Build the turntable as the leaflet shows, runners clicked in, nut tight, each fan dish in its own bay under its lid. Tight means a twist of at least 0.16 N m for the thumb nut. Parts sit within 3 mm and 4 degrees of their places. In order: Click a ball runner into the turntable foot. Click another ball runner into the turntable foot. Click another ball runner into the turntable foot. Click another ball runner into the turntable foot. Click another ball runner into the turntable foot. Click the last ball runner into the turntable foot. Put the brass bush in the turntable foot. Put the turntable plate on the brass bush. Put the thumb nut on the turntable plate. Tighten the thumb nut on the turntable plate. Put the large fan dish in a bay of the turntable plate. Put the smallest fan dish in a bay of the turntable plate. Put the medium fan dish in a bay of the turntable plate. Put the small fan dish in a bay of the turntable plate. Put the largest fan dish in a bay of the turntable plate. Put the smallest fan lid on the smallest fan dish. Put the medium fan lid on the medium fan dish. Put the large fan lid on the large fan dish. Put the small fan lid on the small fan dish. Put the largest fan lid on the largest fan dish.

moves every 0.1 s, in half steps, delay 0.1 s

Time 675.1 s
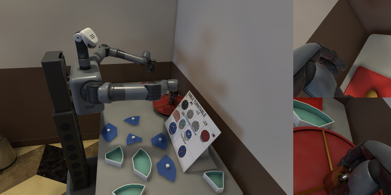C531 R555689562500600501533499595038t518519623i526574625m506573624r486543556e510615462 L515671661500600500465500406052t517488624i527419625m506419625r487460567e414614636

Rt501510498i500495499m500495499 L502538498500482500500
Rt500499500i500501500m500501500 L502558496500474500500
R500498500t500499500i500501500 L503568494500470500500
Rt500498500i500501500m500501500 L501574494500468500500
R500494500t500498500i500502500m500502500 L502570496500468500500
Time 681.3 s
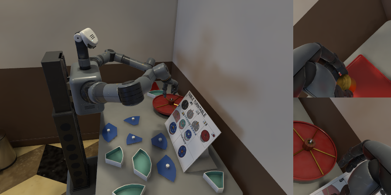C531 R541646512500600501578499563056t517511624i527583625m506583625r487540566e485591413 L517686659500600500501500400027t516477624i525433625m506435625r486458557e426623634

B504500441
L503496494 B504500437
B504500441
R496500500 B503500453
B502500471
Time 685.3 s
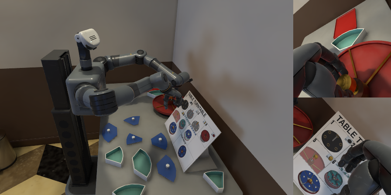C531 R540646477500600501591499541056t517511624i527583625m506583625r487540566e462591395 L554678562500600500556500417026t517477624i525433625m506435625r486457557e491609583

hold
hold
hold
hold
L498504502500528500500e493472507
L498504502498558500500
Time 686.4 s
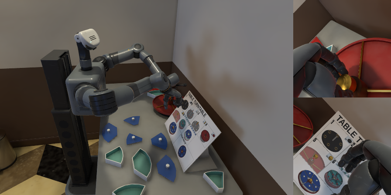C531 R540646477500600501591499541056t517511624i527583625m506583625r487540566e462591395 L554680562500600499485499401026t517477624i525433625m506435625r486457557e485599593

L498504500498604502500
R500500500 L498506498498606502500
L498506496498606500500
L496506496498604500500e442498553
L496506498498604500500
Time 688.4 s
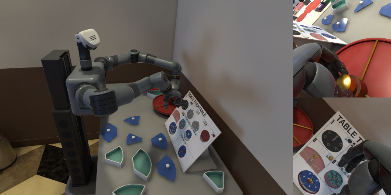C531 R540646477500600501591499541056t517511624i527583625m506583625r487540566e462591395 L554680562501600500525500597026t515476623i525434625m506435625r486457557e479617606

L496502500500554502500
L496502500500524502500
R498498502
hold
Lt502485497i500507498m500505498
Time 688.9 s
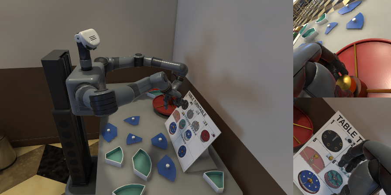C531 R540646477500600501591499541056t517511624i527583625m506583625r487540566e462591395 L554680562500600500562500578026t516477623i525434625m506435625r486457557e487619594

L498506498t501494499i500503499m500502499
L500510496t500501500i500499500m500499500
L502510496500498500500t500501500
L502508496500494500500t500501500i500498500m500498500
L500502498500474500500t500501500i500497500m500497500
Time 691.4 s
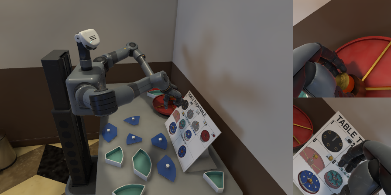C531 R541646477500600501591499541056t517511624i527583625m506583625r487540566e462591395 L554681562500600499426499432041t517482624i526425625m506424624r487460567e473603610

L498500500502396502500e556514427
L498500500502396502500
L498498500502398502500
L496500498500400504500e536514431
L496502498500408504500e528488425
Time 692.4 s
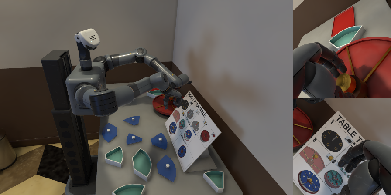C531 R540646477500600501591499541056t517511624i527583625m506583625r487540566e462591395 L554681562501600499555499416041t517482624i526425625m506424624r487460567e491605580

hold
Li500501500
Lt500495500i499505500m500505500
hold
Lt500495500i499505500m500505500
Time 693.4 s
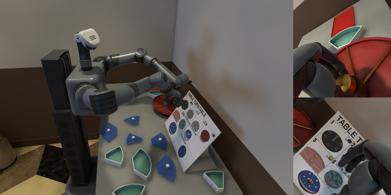C531 R540646477500600501591499541056t517511624i527583625m506583625r487540566e462591395 L554681562500600499555499416030t517481624i525434625m506434624r487460567e491605580

Lm500505500
Lt500494499i500504500m500501499
Lt501488498i499507499m500504498r500500498
Lt501487498i499507499r500500497
L500500498500516500500m500505498e497478494
L500500500500544500500t501488498i499507499m500506498r500500497e490460503
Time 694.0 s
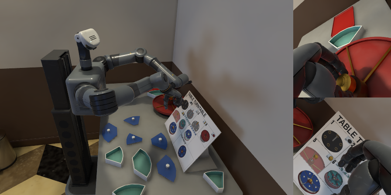C531 R540646477500600501591499541056t517511624i527583625m506583625r487540566e462591395 L554681562500600499554499416027t517478624i525434625m506436625r487460565e491605580

L500500500500572500500i499508498r500500497
L502500500498592500500t500489498
L502502500498600500500t500487497r500500497
L502502498498602500500t500486497i499509498m500507497
L502502496498604500500t501484496i499510497m500508497r500499497
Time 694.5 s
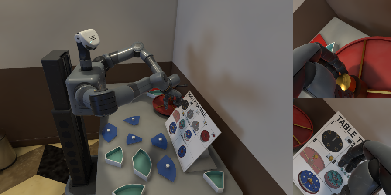C531 R540646477500600501591499541056t517511624i527583625m506583625r487540566e462591395 L554681563500600500491500400026t517478624i525434625m506437625r487460561e486596589

L500502496498604498500
L500502496496604498500r500499498e446490569
L499502494496604500500r500499498
L499502492498604500500
L499504492498604500500e452504548
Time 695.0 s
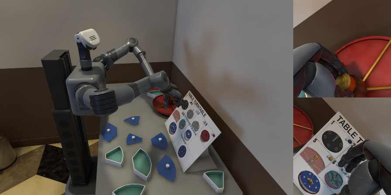C531 R540646477500600501591499541056t517511624i527583625m506583625r487540566e462591395 L554681563500600500413500451026t517477623i525434625m506436625r487458557e473593607

L497504492496596500500e464494529
L497504492496586502500
L495504492496578502500
L495504492498564502500t503486497m500508497r500499500
L496504494498552502500e510484481
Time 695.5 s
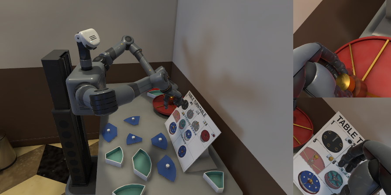C531 R541646477500600501591499541056t517511624i527583625m506583625r487540566e462591395 L555681562500600500406500533026t515477623i525434625m506436625r486458556e465590613

L496504494498544502500e506514501
L495504492498544502500e504544520
L496504494500546504500t504484497e504564526
L496504496500558504500
L494502497498568504500
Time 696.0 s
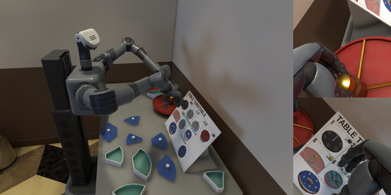C531 R541646477500600501591499541056t517511624i527583625m506583625r487540566e462591395 L555681562501600501429500571026t515478623i525435624m506437624r486457556e466596615

L494502495498580502500
L494502497498590502500
L496502496496600504500
R498500500 L496502498498604504500
L496502498498600502500e567534418
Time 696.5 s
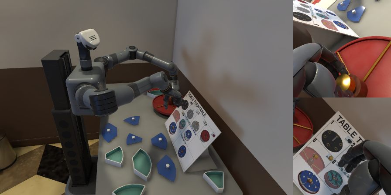C531 R540646477500600501591499541056t517511624i527583625m506583625r487540566e462591395 L555682561501600501499499600026t517478624i525435624m506437624r486457556e476612610

L498502498498590502500
L498502498500570502500
L498502498500536502500
hold
hold
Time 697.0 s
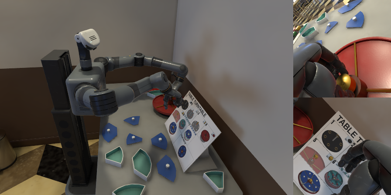C531 R540646477500600501591499541056t517511624i527583625m506583625r487540566e462591395 L554682561500600500563500578026t518478624i525435624m506438624r486457556e488618593

R500500498 L500502498
hold
Lm500505498
Lt501490498i500505499m500503499
Lt500498500i500501500m500501500
L500502498500496500500t500501500i500499500m500499500
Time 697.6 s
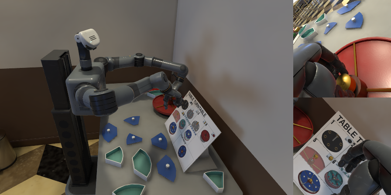C531 R540646477500600501591499541056t517511624i527583625m506583625r487540566e462591395 L554682561500600500563500578026t518479624i525435625m506437624r486457556e488618592

L500502500502494500500t500501500i500498500m500498500
L500502500502484500500t500501500i500498500m500497500
L500500500500462500500t500502500i500497500m500497500e479488538
L500498500500436500500t500506500i501492500m500490500r500501503
L498498502500414500500t499505499r500502506e448470577
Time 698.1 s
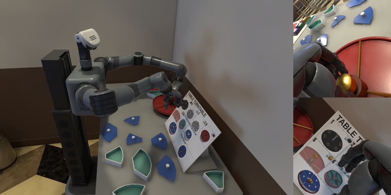C531 R541646477500600501591499541056t517511624i527583625m506583625r487540566e462591395 L554682561500600501546499589033t518482624i525431625m506434624r486457556e486617596

R498498502 L496500502500402500500t499502500r500503506
L498498502500396500500t499497500m500497500r500502506
L498498500500400500500r500501505e436452554
L500498500500410498500
R500500498 L502500500500420498500
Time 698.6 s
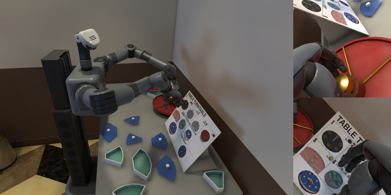C531 R540646477500600501591499541056t517511624i527583625m506583625r487540566e462591395 L554682561499600501461499592042t517483624i526425625m506425624r487460565e470608614

L502500498500428498500e476448504
L500498500500440498500e489440489
L500498500500448498500e496442480
L500498500500448500500
L500500498500446500500
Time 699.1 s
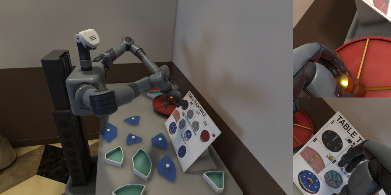C531 R540646477500600501591499541056t517511624i527583625m506583625r487540566e462591395 L554682561499600500417499555041t517482624i526425625m506425624r487460566e465593614

L500500500500438498500
L500500504500432498500
L502496502500424498500e512512497
L502498500502412500500
L500498500502402500500
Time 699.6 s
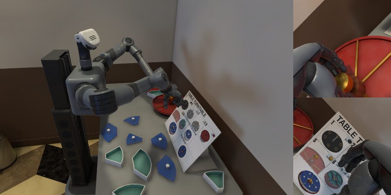C531 R540646477500600501591499541056t517511624i527583625m506583625r487540566e462591395 L554682562499600499400499495041t517482624i526425625m506425624r487460566e465595615

L500500502502398500500e552500449
L500500502502396500500
L500498500502394500500e560504429
L498498500502396502500
L498498500502396502500e552514425
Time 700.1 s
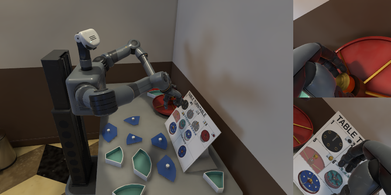C531 R540646477500600501591499541056t517511624i527583625m506583625r487540566e462591395 L554682562501600499446499416041t517482624i526425625m506425624r487460566e478596602

L496500500502396502500
L498498498502398502500
L498500498502402504500
L496502498500410504500e527526441
L496500496500434502500e516504450
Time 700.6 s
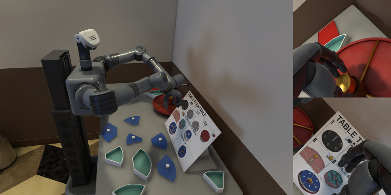C531 R540646477500600501591499541056t517511624i527583625m506583625r487540566e462591395 L554681562501600500535500406041t517482624i526425625m506425624r487460566e489603585

L500498496500468500500
L500498498
hold
hold
L500500500500500500500
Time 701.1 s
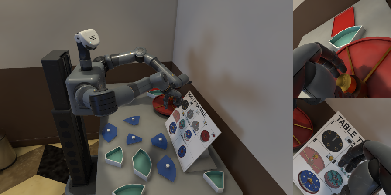C531 R540646477500600501591499541056t517511624i527583625m506583625r487540566e462591395 L554681562500600500555500416041t517482624i526425625m506425624r487460566e491603579

Lt500497500i500502500m500502500
Lt500495500i500505500m500504500
Lt500495500m500504500
Lt500495500i500505500m500504500
Lt500501500i500505500m500504501
Lt500501500i500505500m500504501
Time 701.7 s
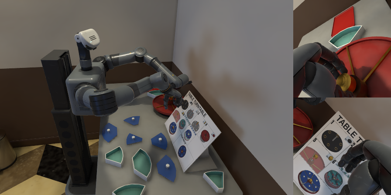C531 R540646477500600501591499541056t517511624i527583625m506583625r487540566e462591395 L554681562500600500555500416033t517479624i526430625m506429624r487460566e491603579

Li500505500m500505500
Li500500499m500506500
Li500499500m500506500
Lm500506500
Lt500495499i500501500m500502499
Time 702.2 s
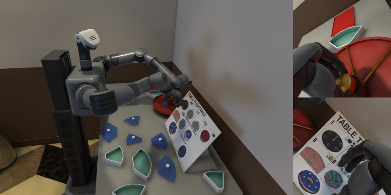C531 R540646477500600501591499541056t517511624i527583625m506583625r487540566e462591395 L554681562500600500555500416029t516480624i525432625m506436625r487460566e491603579

Lt501490498i500504499m500503498r500500498
L500500500500502500500r500500497
L500498500500524500500i500504499m500504498
L500498502500552500500t501491499i500505499m500505498r500500497
L500498502498578500500t500489498m500506497r500500497e479464538
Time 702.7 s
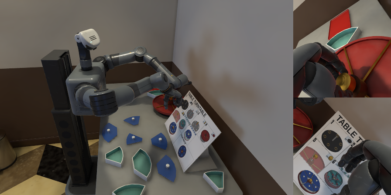C531 R541646477500600501591499541056t517511624i527583625m506583625r487540566e462591395 L554682562500600500544500410026t517477623i525433625m506437625r487460564e491603580

L502498500498596500500i500506499
L502500500498604498500t500487497m500507497r500500497
L502500498498602498500t501486497i499507498m500508497e459470564
L502500498498602500500t501485497r500499497
L502500496498604500500e450486569
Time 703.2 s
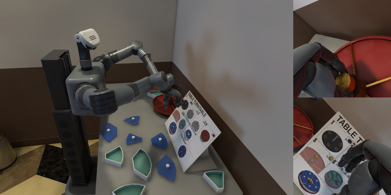C531 R540646477500600501591499541056t517511624i527583625m506583625r487540566e462591395 L554682562500600500458500409025t516476623i525434625m506437625r487460559e483594593

L502500496498604500500i499507498
L499500494498604500500r500499499e445498563
L499500494496604500500
L499502492496604500500
L499502492496592500500
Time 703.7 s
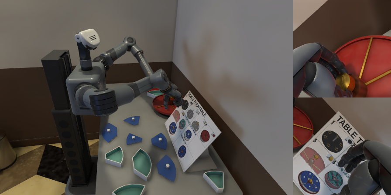C531 R540646477500600501591499541056t517511624i527583625m506583625r487540566e462591395 L554682562499600500401499484025t516476623i525433624m506436625r487458557e469592610

L497502492498582500500
L497504492498572502500
L495504492498560502500t504486497r500499499
L497502492498550500500e509492489
L497502492498546502500e506522505
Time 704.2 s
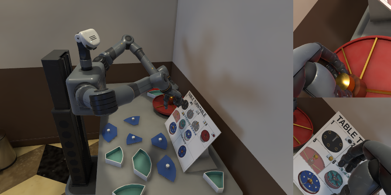C531 R541646477500600501591499541056t517511624i527583625m506583625r487540566e462591395 L555682562501600501413500550025t515476623i525434624m506437625r486458557e465590613

L495502492498544502500e506548518
L495502492498552504500e504568524
L495502492498564504500e515572513
L493502493498576504500
R500500500 L493502493498588502500
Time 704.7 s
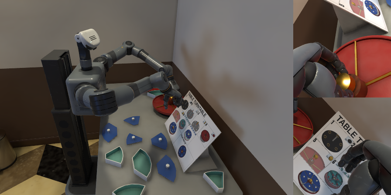C531 R540646477500600501591499541056t517511624i527583625m506583625r487540566e462591395 L555682562501600501448499585025t517477624i525434624m506438624r486457556e466602616

L494500495496598504500
L494500495496604504500e569544436
L496500494498606504500
L496500496498596502500
L496500496498584502500
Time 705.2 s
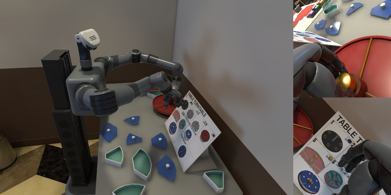C531 R541646477500600501591499541056t517511624i527583625m506583625r487540566e462591395 L555682561501600500535499594025t518477624i525434624m506438624r486457556e481615604

L496500498500554502500t500485496m500506498
L496500498500522504500
Lt499487497m500505498
Lt500486497
L498500498t500487497
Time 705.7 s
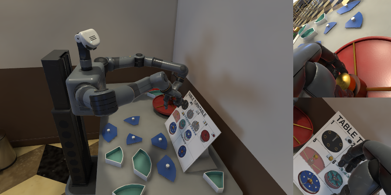C531 R541646477500600501591499541056t517511624i527583625m506583625r487540566e462591395 L554682561500600500563500577025t517477623i525434624m506438624r486457556e488619592

Lt501495499i500502499m500502499
R498500498 L498500496500496500500t501500500i500499500m500500501
Lt500501500m500499500
L498500498500494500500t500501500i500498500m500498500
Re500498500 L498500498502474500500t500501500i500497500m500497500e488488523
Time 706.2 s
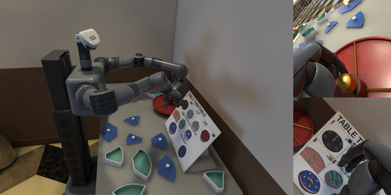C531 R540646477500600501591499541056t517511624i527583625m506583625r487540566e462591395 L554682561500600500562500579028t517480624i525433624m506437625r486457556e488619593

L500500500502448500500t500503500i500495500m500495500r500500501
L498498500500424500500t500505500i501493501m500489500r500501505
L498498502500406500500t501505500r500503506e439470581
L498498502500398500500t500502500r500502507
L498498500500398498500t500498500i500499500r500501505e435452562
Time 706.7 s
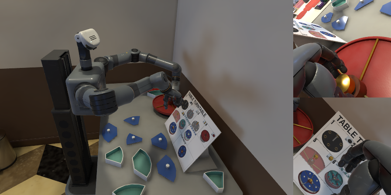C531 R540646477500600501591499541056t517511624i527583625m506583625r487540566e462591395 L554682561500600501505499600043t517485624i526425625m506426625r487459561e479614607

L498500498500404498500t500497500r500500504
L500498500500416498500t500497500
L502498500500424498500e471448511
L502498500500434498500r500500501e484442495
L500498498498444498500e491444487
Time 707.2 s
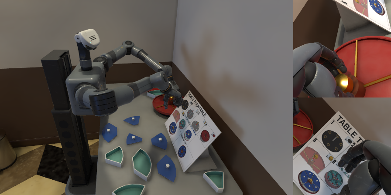C531 R540646477500600501591499541056t517511624i527583625m506583625r487540566e462591395 L554682561499600501432499573041t517482624i526425625m506425625r487460566e466601617

L500500500500446498500
L500498500500446500500
L498500500500440500500
L500500502500432498500e501514506
L502498502500426498500
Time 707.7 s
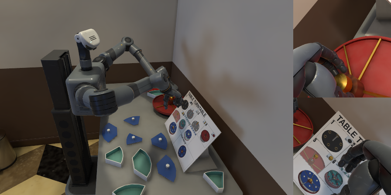C531 R540646477500600501591499541056t517511624i527583625m506583625r487540566e462591395 L554682561498600500404498529041t517482624i526425625m506425625r487460567e464594615

L502496500502414498500
L500498500502402500500e539506469
L500498500502398500500
L500498502502396500500e557498441
L500500502502398500500
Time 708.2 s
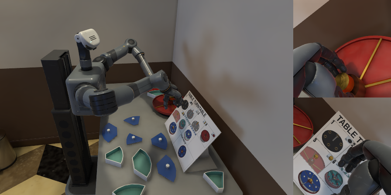C531 R540646477500600501591499541056t517511624i527583625m506583625r487540566e462591395 L554682562500600499415499447041t517482624i526425625m506425625r487460567e471596610

L500498502502398500500
L498500500502396502500e554514425
L498500498502396502500
L498498498502396502500
L496500498500398502500
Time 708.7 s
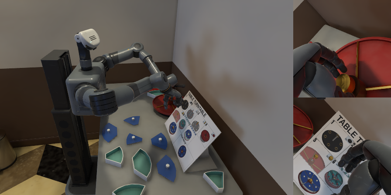C531 R540646477500600501591499541056t517511624i527583625m506583625r487540566e462591395 L554682562501600499494500400041t517482624i526425625m506425625r487460567e485599593

L496500498500408502500e527526443
L496500498500424504500e521508442
L500498498500458502500
hold
hold
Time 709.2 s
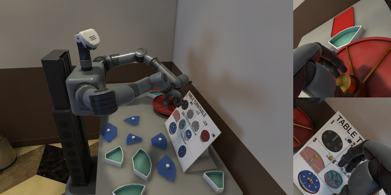C531 R540646477500600501591499541056t517511624i527583625m506583625r487540566e462591395 L554682562500600500555500416041t517482624i526425625m506425625r487460567e491604579

hold
hold
Li500502500m500501500
Lt500495500i499506500m500505500
hold
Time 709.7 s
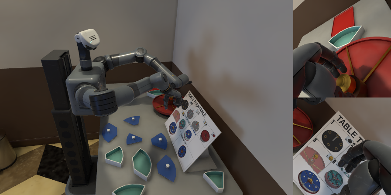C531 R540646477500600501591499541056t517511624i527583625m506583625r487540566e462591395 L554682562500600500554500416040t517482624i526426625m506425625r487460567e491604579

Lt500495500i499506500m500505500
Lt500501500i499506500m500505500
Li499506500m500505500
L498500500i500501500m500505500
Lm500505500
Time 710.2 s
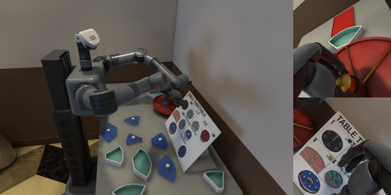C531 R540646477500600501591499541056t517511624i527583625m506583625r487540566e462591395 L554682562500600500554500416031t517480624i525434626m506434625r487460567e491604579

Li500500499m500505500
Lm500503500
Lt500493499i500506499m500502499r500500499
Lt501487498i499508499m500504498r500500497
Lt501484497i499510498m500506497
L502500500500516500500t501488498i499508498m500505498r500500497
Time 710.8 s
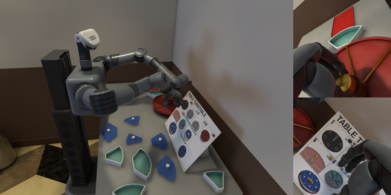C531 R540646477500600501591499541056t517511624i527583625m506583625r487540566e462591395 L553682562500600500554500416027t517479624i525434625m506437625r487460565e491604579

L502500500500544500500r500500497
L502500500498572500500r500500497e481468534
L502500500498590500500t501487498m500505498r500500497
L502500498498600500500t502486497i499510497m500506497r500500497
L502502498498604500500t502484497m500507497e461470564
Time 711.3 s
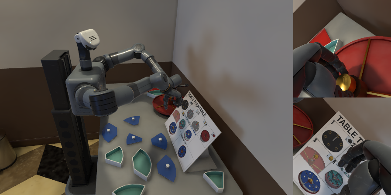C531 R540646477500600501591499541056t517511624i527583625m506583625r487540566e462591395 L554682563500600500501500400026t517478624i525434625m506437625r487460560e488599586

L502502496498604498500r500499498
L500502496498604498500r500499498e450480569
L499502494498604500500i499511497
L499502494498604502500
L499502494496604502500t502486497r500499499e445502559
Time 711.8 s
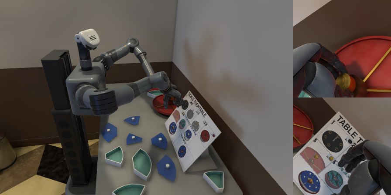C531 R540646477500600501591499541056t517511624i527583625m506583625r487540566e462591395 L554682563500600501418500443026t516477624i525433625m506437625r487459557e476593604

L499504492496604500500
L497504492496596500500e465498531
L495504492496586502500e481486510
L495506490498578502500e499466484
R500500496 L495506492498564502500
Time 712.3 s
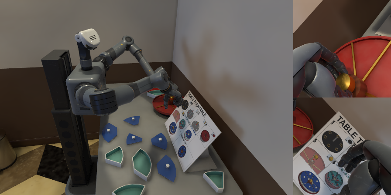C531 R540646478500600501591499541056t517511624i527583625m506583625r487540566e462591395 L555682562500600500404500528026t515477624i525434625m506436625r487458556e465592614

L496504494498548502500e514476475
L496504494498540502500
L495504492500540502500t505485496r500499500e502544522
L494504495500540504500e501562530
L494504497500550504500
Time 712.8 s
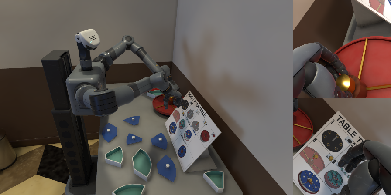C531 R541646477500600501591499541056t517511624i527583625m506583625r487540566e462591395 L555682562501600501425501566026t515479623i525435625m506438624r486457556e466591612

L494504497498562504500
L492502497498570504500
L494502497498584504500t504483497m500505499
R498500502 L494502497498598504500e560552455
L494502499498604504500
